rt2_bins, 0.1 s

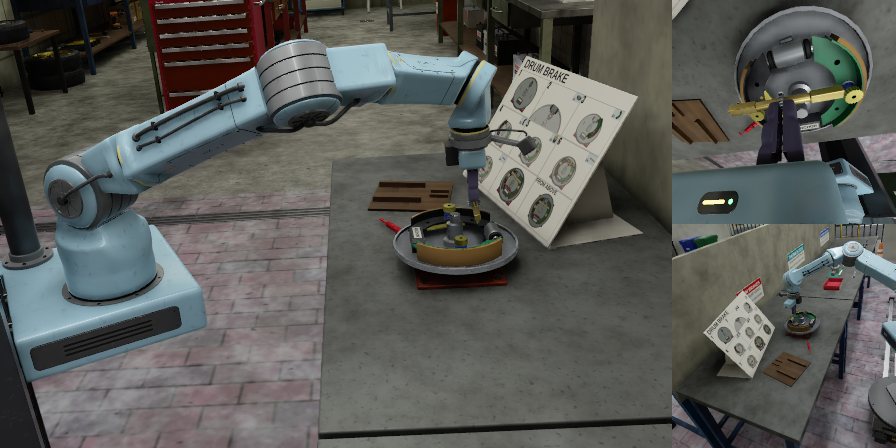R 647 -218 128, 7 -1 -100, -54 -84 -3, 3. Base. Camera -54 -1118 580, 40 82 -40, 89 -46 -7

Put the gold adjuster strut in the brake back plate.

0 128 126 122 128 132 131 255 128 128 128
